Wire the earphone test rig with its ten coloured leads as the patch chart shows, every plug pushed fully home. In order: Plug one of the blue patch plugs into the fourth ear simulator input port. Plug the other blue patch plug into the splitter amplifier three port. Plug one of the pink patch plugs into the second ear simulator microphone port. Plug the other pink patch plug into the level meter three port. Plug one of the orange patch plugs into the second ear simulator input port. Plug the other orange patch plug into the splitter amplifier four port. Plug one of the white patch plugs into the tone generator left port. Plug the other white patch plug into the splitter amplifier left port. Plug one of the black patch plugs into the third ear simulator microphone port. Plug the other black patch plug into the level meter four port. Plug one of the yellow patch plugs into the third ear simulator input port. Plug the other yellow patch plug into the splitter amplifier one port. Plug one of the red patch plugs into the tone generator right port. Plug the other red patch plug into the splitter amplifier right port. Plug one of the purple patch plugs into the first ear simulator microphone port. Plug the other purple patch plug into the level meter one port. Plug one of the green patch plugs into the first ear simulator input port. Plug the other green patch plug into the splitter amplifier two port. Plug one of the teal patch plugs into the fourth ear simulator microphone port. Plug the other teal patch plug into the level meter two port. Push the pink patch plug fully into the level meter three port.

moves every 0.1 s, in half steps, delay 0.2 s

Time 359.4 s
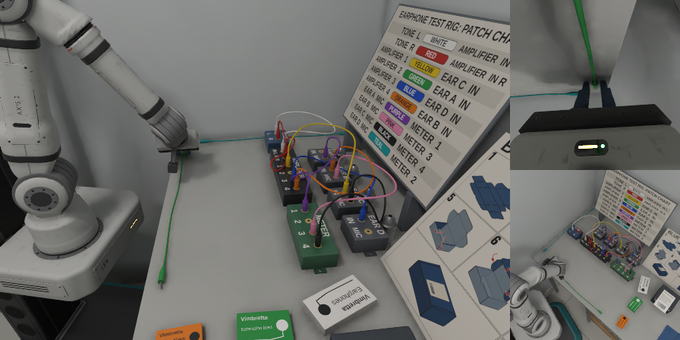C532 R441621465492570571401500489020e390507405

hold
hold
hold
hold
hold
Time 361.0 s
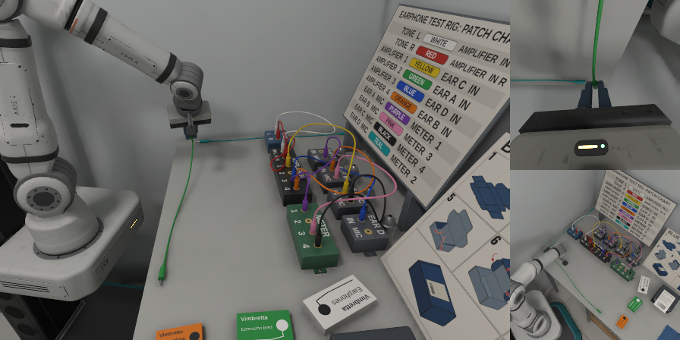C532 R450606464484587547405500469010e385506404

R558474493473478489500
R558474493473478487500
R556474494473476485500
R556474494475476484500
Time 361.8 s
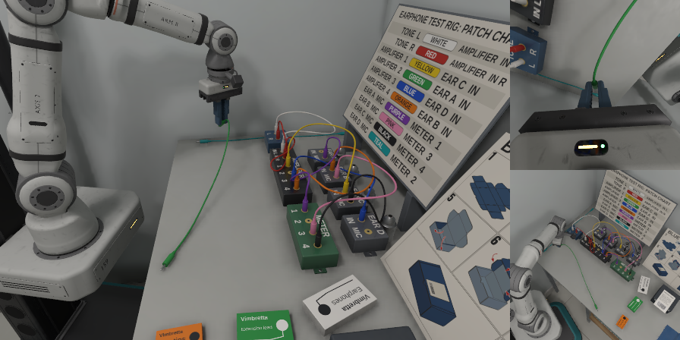C532 R474594461495600507422500437010e399509412

R556474494480478479500
R556474494481478477500
R556474494481476475500
R555474492481476475500
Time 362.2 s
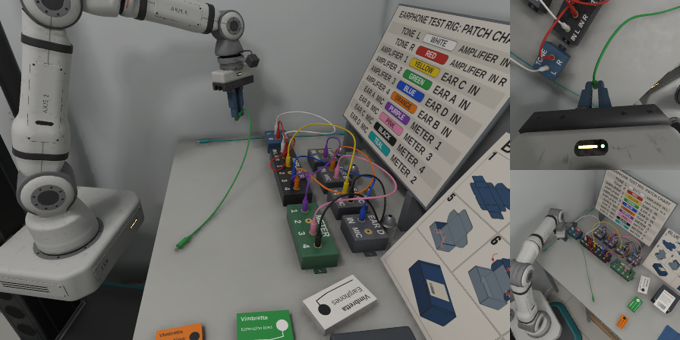C532 R488588460513599490436500423010e403511417

R558474493483476475500
R556474494485476474500
R556474494485476474500
R555478492487476474500
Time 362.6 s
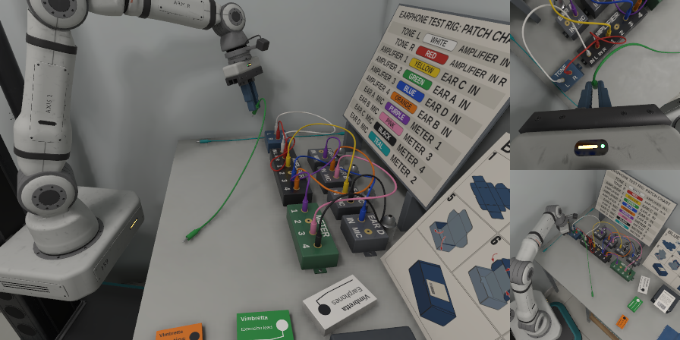C532 R499583459530594482449500414010e404512418

R557482491487476472500
R557486489489476472500
R561494489491478471500
R572502484493480473500
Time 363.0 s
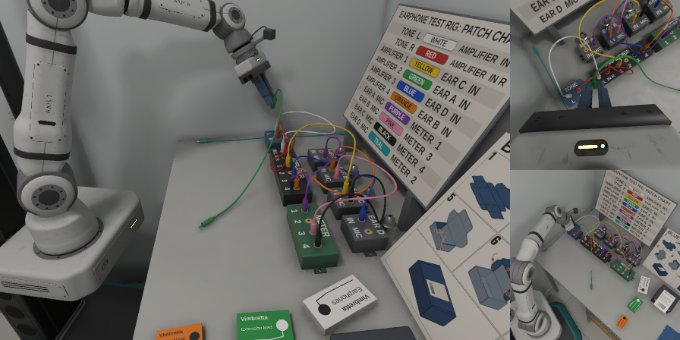C532 R513579457554582481467500405010e404512418

R584508482494482479500
R594512478498488488500
R598518478
R584538480500500498500
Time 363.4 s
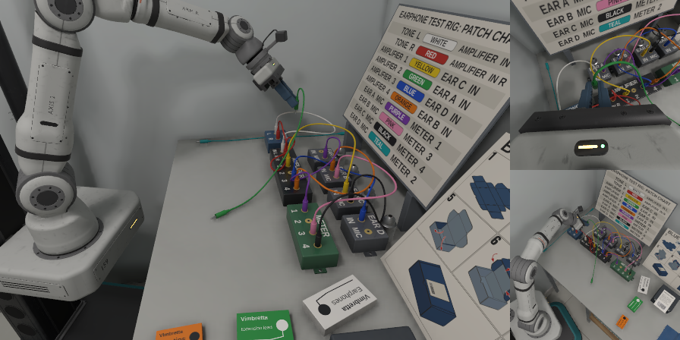C532 R528579454567573485479500402010e408513418

R563562486
R535576491
R513580495
R504568499
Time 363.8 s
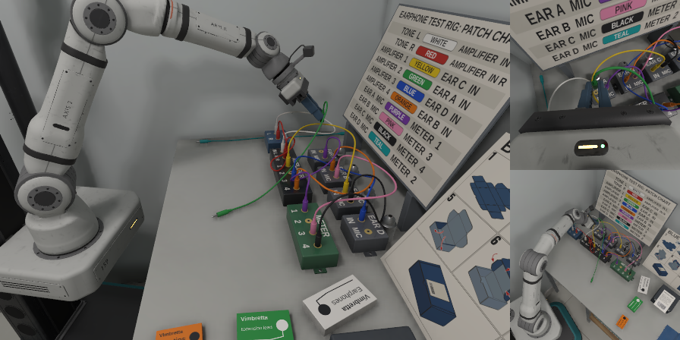C532 R544591450568572486480500402010e423520421

R502548500
R500526498
hold
hold
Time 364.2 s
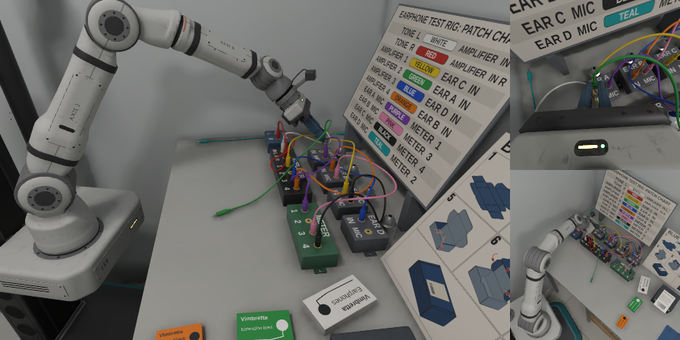C532 R545602450568572486480500402010e427523422

hold
hold
hold
hold
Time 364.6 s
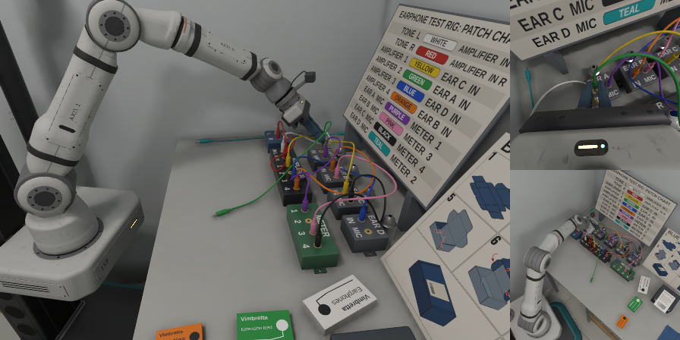C532 R545603450568572486480500402010e427523423

R501510504
R501518506
R501520506
R500516502
R500516500
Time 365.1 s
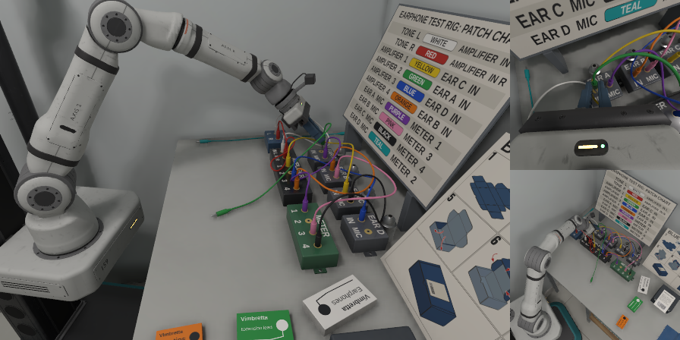C532 R545605451568572486480500402010e428523423

R500516500
R500514500
hold
hold
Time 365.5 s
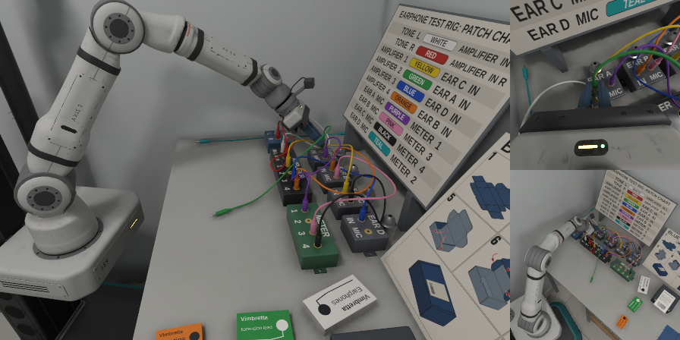C532 R545607451569571486480500402010e429524424

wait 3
R500502500
R500492500
R500488500
hold
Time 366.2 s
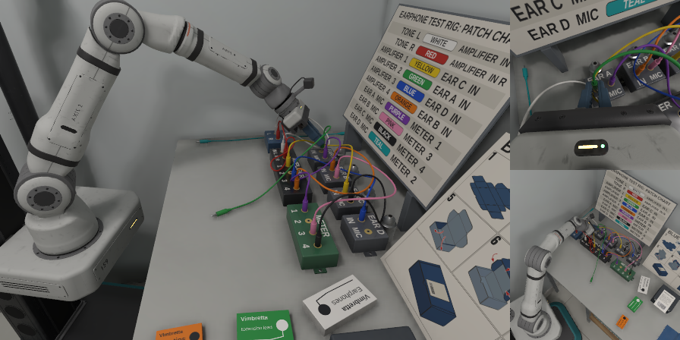C532 R545607451568572486480500402010e428524424

hold
hold
R498500498
R497500496
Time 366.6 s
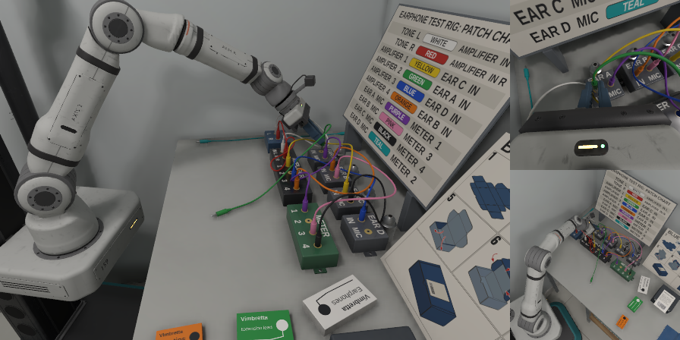C532 R545605451568572486480500402010e428524423

R498502498
R500508500
R500514500
R500516500
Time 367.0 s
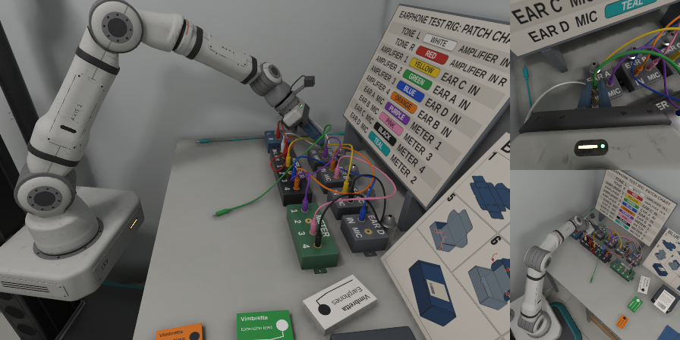C532 R545606451568572486480500402010e428524423

hold
hold
hold
R500512500
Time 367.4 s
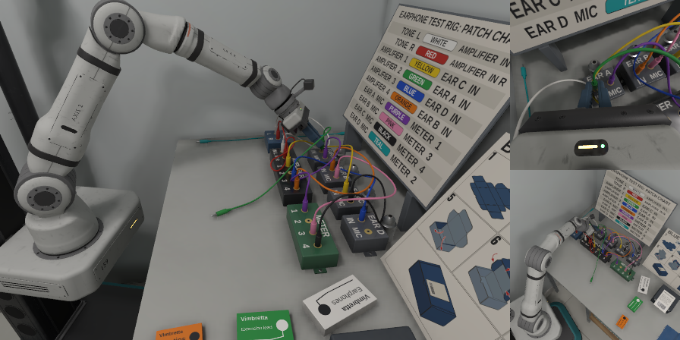C532 R545608451568572486480500402010e428524424

R500518500
R500524500
R500524500
R500530500
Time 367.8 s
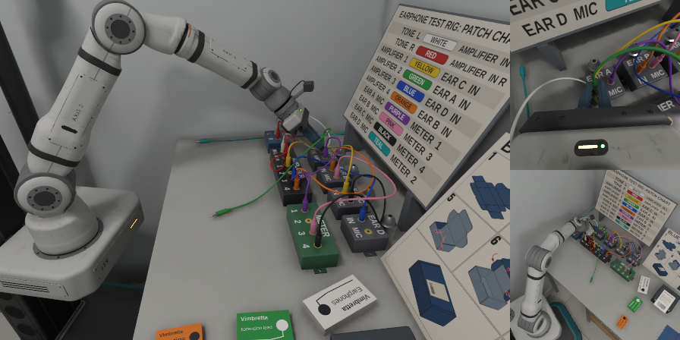C532 R545609451569571486480500402010e429524424

R500534500
R500530500
hold
hold
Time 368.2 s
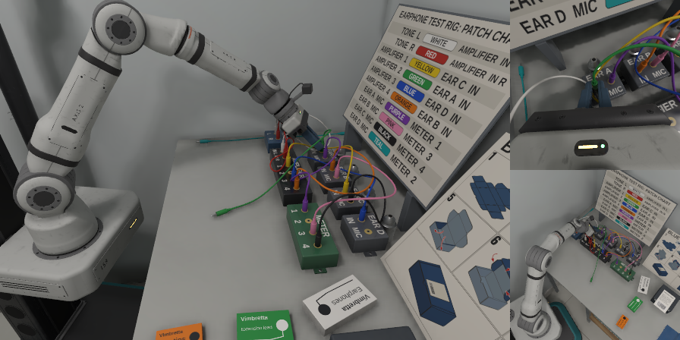C532 R545611451570570486480500402011e430525424

R500512500
R500502500
R500500500
R500500500500500502510
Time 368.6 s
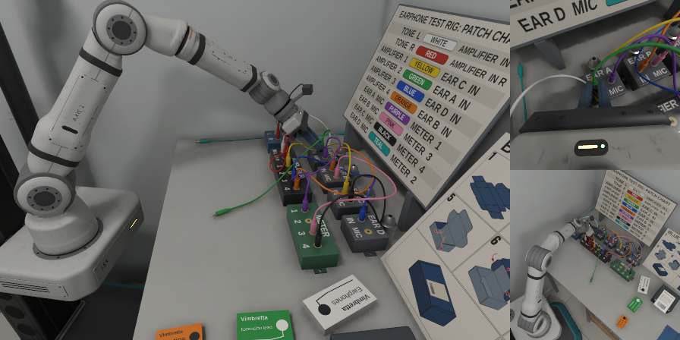C532 R545611451569571486480500402010e429525424

hold
hold
hold
hold
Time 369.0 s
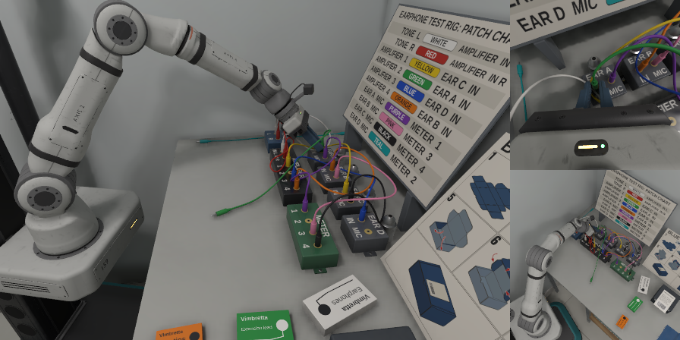C532 R545611451568572486480500402020e429525424

hold
R484482503
R465464507
R445448512
R434442515
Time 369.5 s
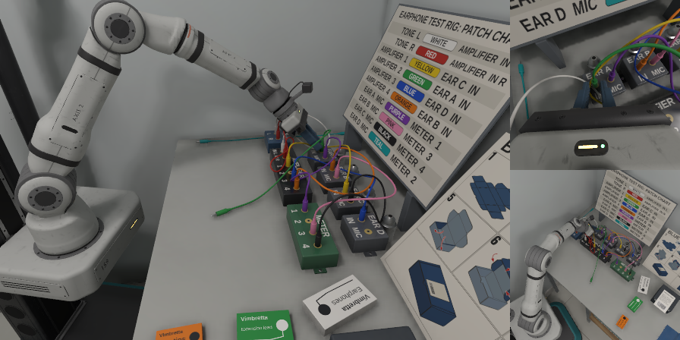C532 R542608451568572486479500402020e428524424

R424436516
R418434518500498502500
R422438517502492512500
R427444514502486522500
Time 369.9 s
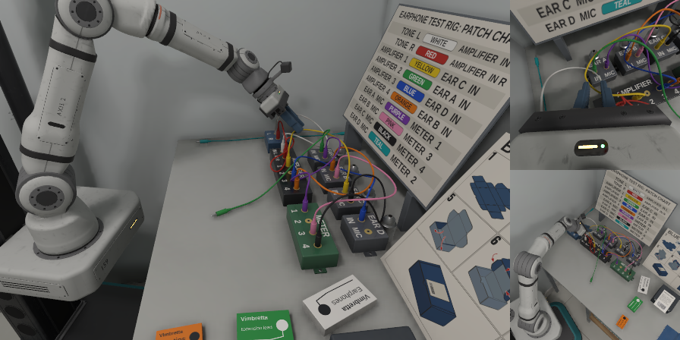C532 R528595454568572486480500402020e415516421

R434454508503480528500
R439462501504478532500
R441470491502478534500
R442476482502476532500
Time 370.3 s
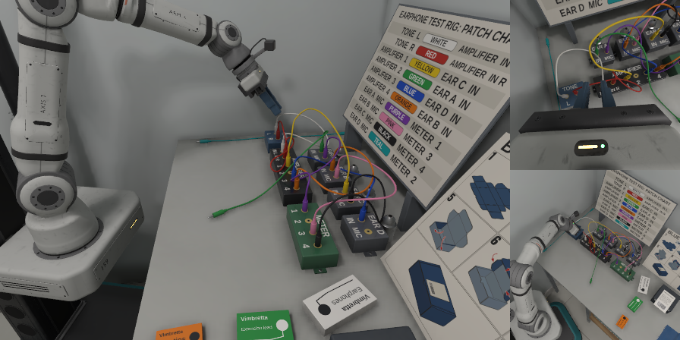C532 R512584456558582495491500400020e402510415

R440482475500476533500
R439484469498476533500
R441488466496476533500
R440488462496478533500
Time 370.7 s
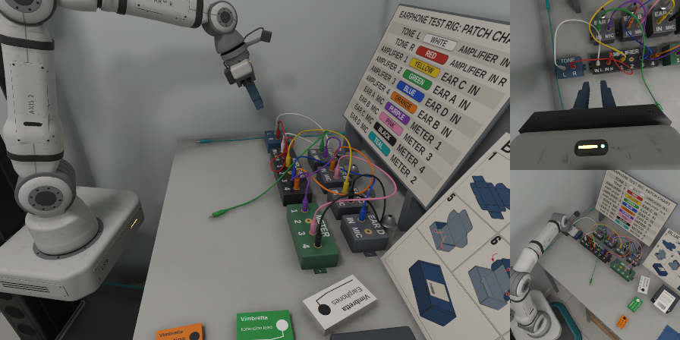C532 R499579452537593503508500400020e396508410

R440488460494478532500
R438488463492476532500
R440490462492476532500
R444492462489478530500
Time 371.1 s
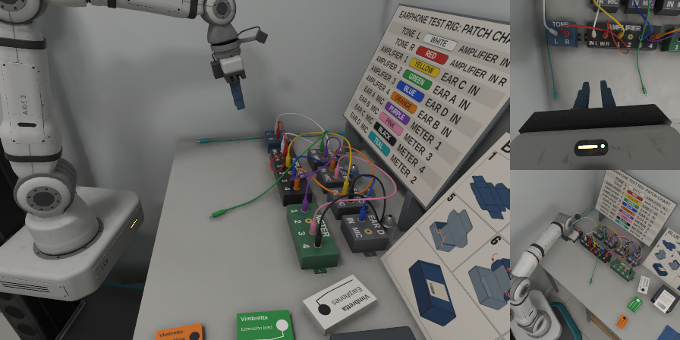C532 R486576444515599504526500403020e392507407

R452496462487478531500
R458500463487478531500
R471506463485478529500
R478510461483478528500
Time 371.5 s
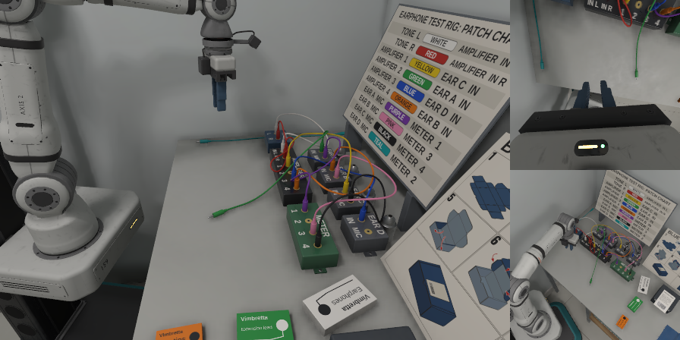C532 R475575436492600497542500409020e392507406

R491516463483476528500
R501522463483476528500
R511528463482478526500
R518532464480478524500
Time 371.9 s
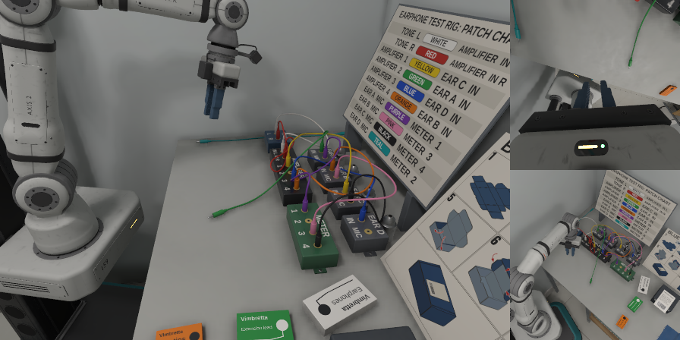C532 R471578427472594480559500419020e400509408

R528538464478478524500
R536542465478478522500
R542544464477478521500
R542542466477476521500
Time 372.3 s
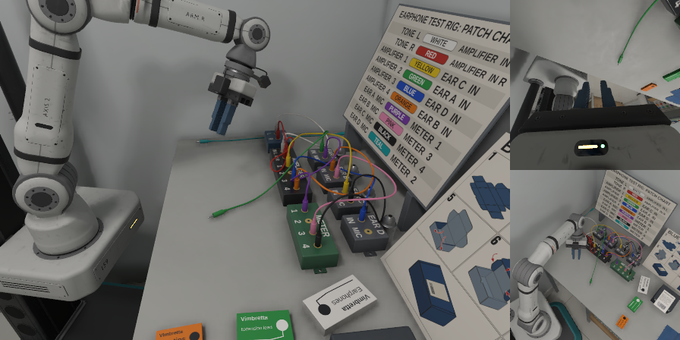C532 R477586419461583461571500430020e414514413

R541542468477478519500
R537540469477480517500
R528530474482484512500
R519522484489488506500
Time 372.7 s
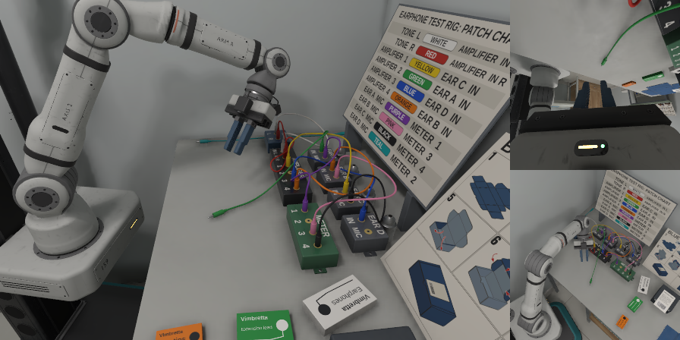C532 R485594413458571444581500441020e425520416

R511510492494494503500
hold
hold
hold
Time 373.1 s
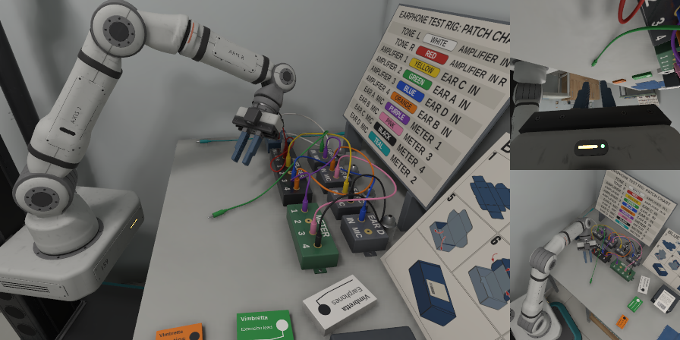C532 R489598410459564435585500447020e431525419

hold
hold
hold
R496508491500508500500
R492520481500516500500
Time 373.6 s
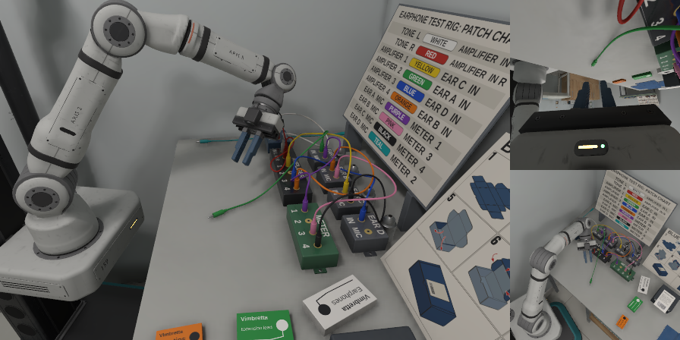C532 R489598410459565435585500447020e431525419

R491530471500526500500
R487536466500532500500
R484540460500536500500
R482542459500536500500
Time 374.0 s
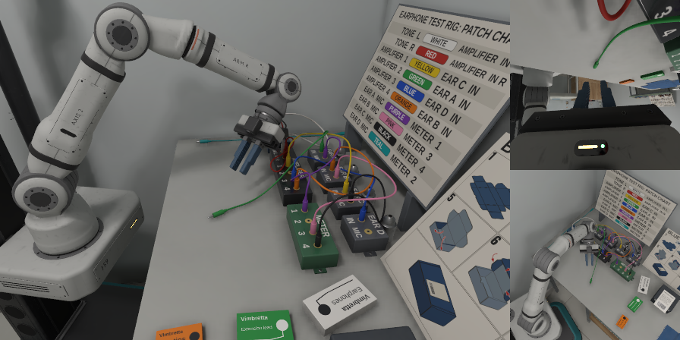C532 R487604404448564444574500433020e435527415

R474546458500528500500
R466548460500520500500
R463542468
R469536475500504500500
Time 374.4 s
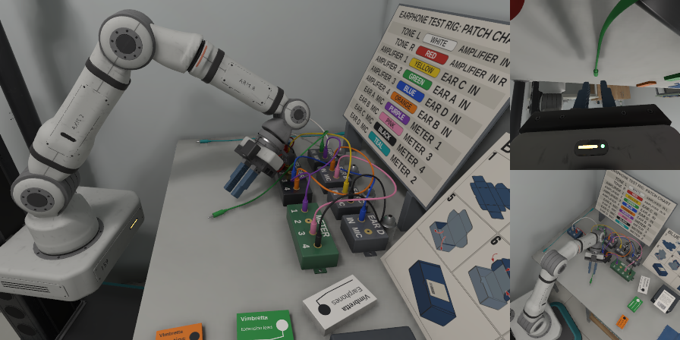C532 R481614395437564456558500418020e439528409

R479530486
R488524492
hold
R498504500
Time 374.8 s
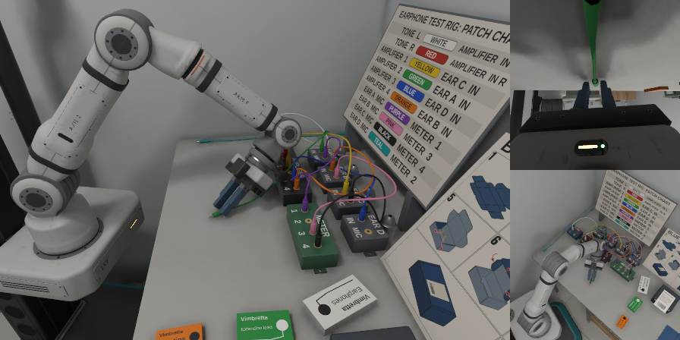C532 R477620391436564457556500417020e438528407

hold
R498504500500500500480
hold
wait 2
R498504498502500500500
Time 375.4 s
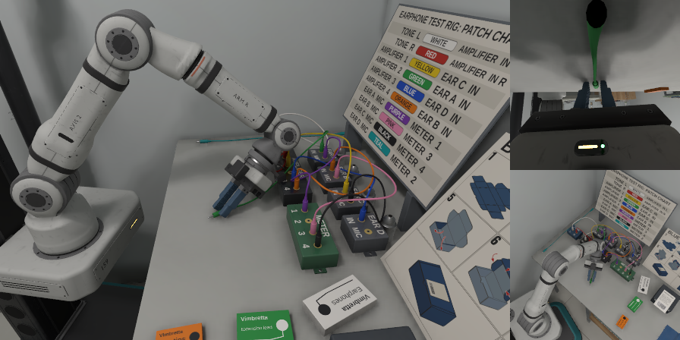C532 R476621392437564457556499417012e439528407

hold
hold
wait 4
R503482504503502495500
R507460507506506489500
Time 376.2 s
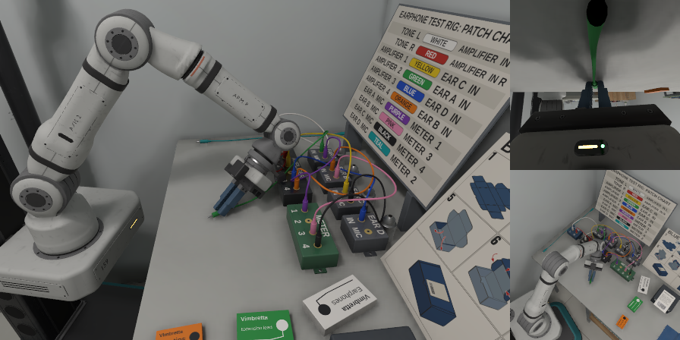C532 R476621391437564457556500417010e438528407

R508444511513510481500
R505440515516512475500
R498442521517514470500
R489448527516516468500
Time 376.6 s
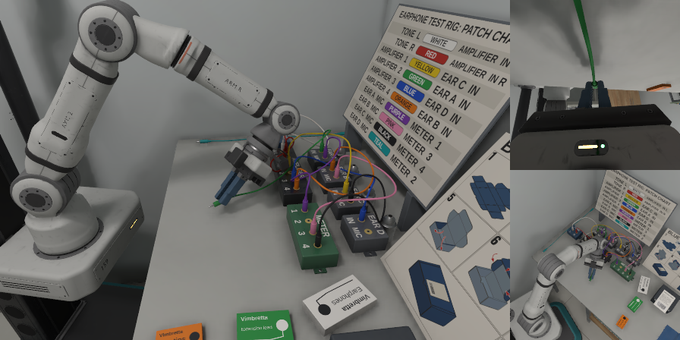C532 R478611394443575466551500414010e429521405

R482452532516516468500
R480454534516516468500
R488460535514516467500
R500468533514516467500
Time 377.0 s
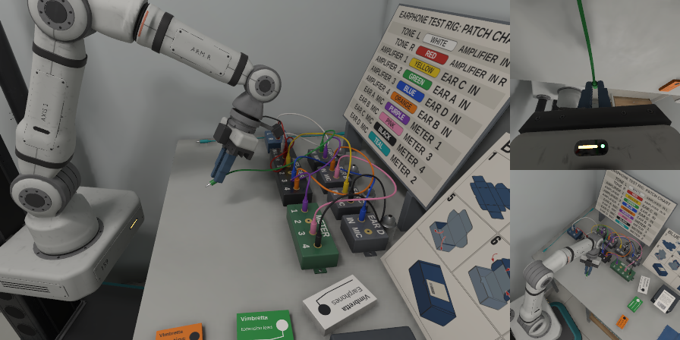C532 R475600400460590482540500408010e411512403

R514476532512516467500
R526482530512516465500
R534488530510516466500
R540490527510516466500
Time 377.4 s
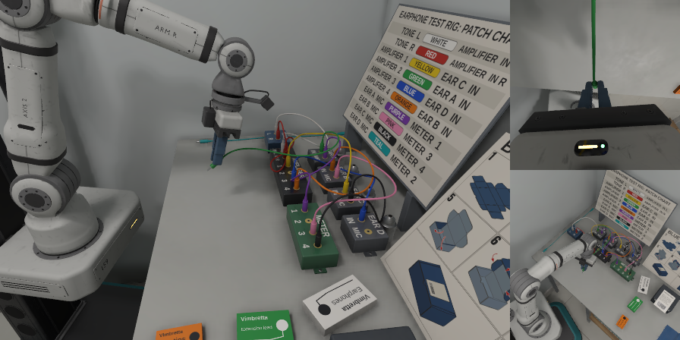C532 R476595406480598493530500405010e401509402

R548494528510516466500
R551496525507516464500
R556498526506516464500
R558498526503516463500
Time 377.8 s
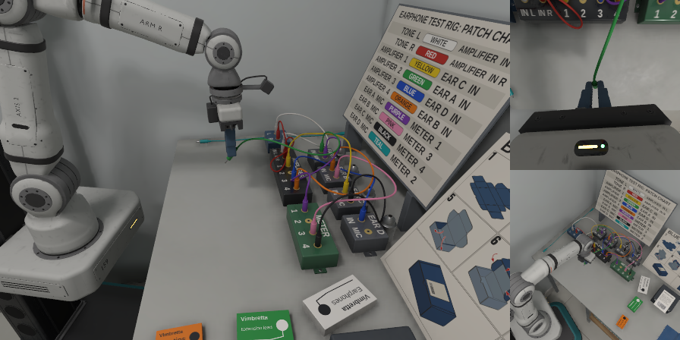C532 R487593413508600502517500401010e393507402

R562500525503516463500
R559500523503514463500
R559500523501514463500
R559502523499516464500
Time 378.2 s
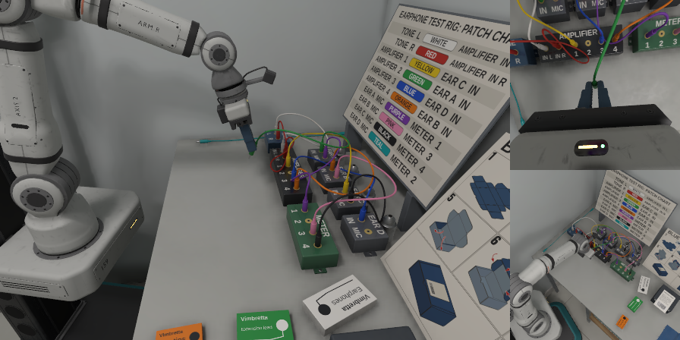C532 R500593419534594502505500400010e392507403

R557506520499516464500
R554512514498514466500
R546526508497510474500
R541538502499508482500
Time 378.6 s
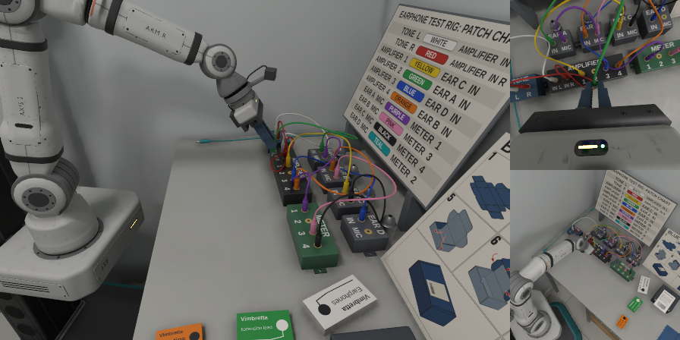C532 R512594423557582496493500400010e395508405

R536540497
R530532496
R518518497
hold
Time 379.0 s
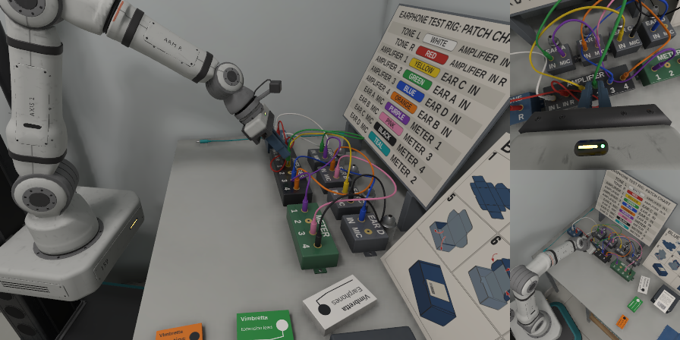C532 R520602423563577494490500401010e404510407

hold
hold
R500502500
hold
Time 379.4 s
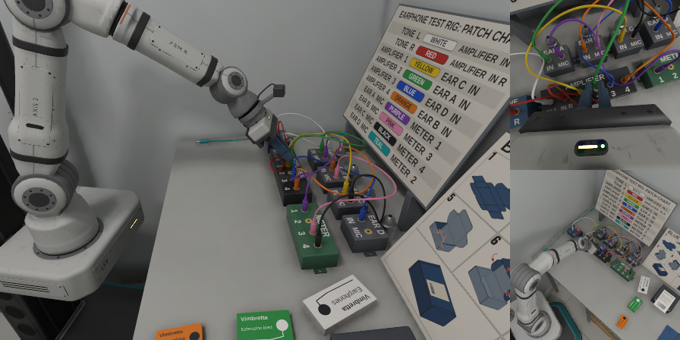C532 R520602423563577494490500401010e405510407

hold
hold
hold
hold
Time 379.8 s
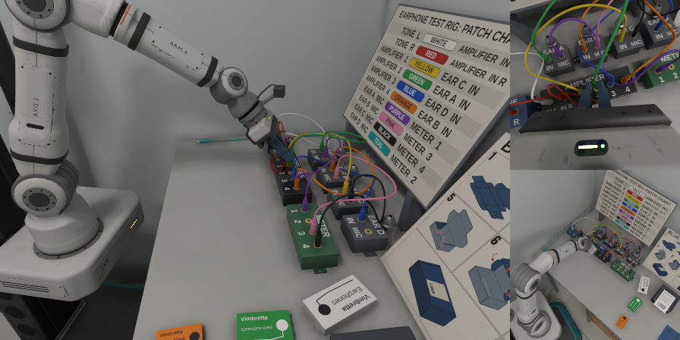C532 R520603423563577494490500401010e405510407

hold
R500506498
R502514498
R502516498
R500512500
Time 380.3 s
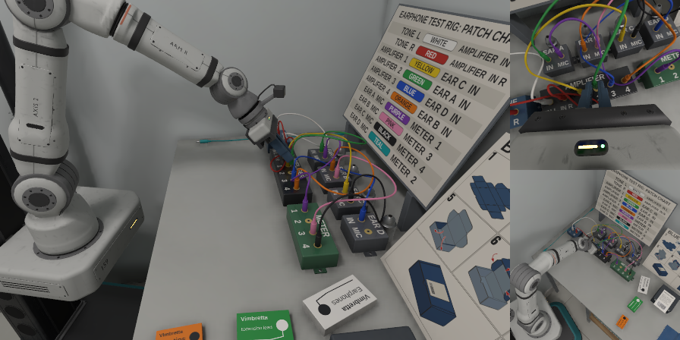C532 R520604423563577494490500401010e406511407

R500512500
R500514500
R500510500
hold
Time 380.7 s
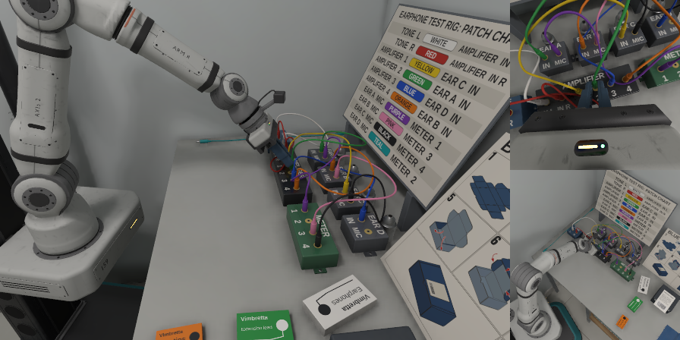C532 R520607422563577494490500401010e407511407

hold
R500512500
R500520500
R500524500
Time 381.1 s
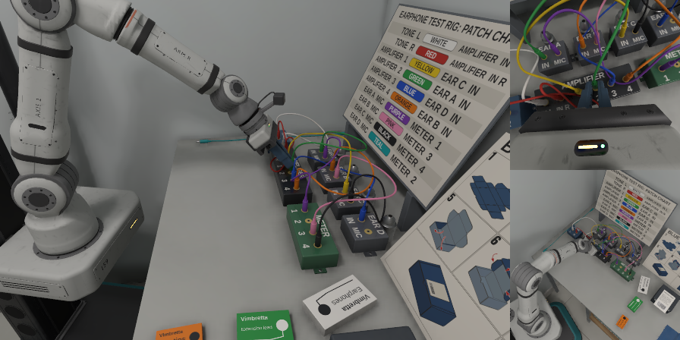C532 R520607422564577494490500401010e407511407

R500528500
R500534500
R500536500
hold
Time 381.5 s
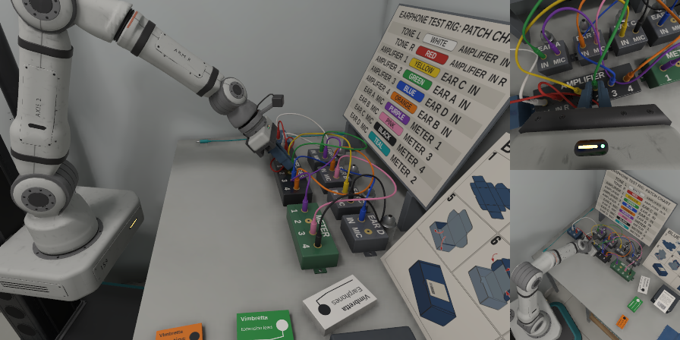C532 R520608422565576494490500401011e408511407

R500528500
hold
hold
R502512500
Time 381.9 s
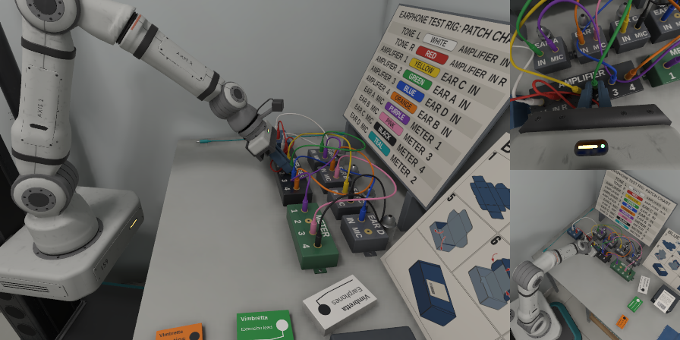C532 R520611422565576494490500401010e409512408

R500504500
hold
R500504500500500502510
hold
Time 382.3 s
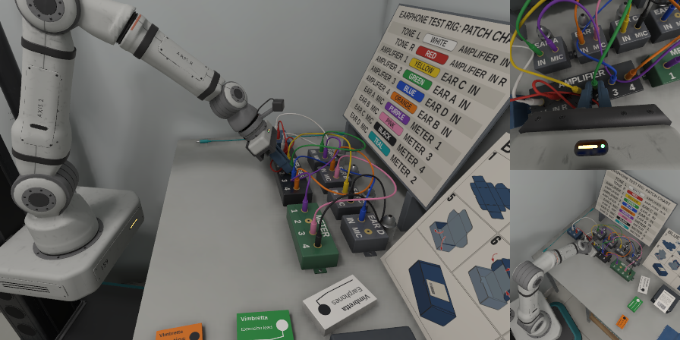C532 R520611422564577494490500401010e409512408

hold
hold
hold
hold
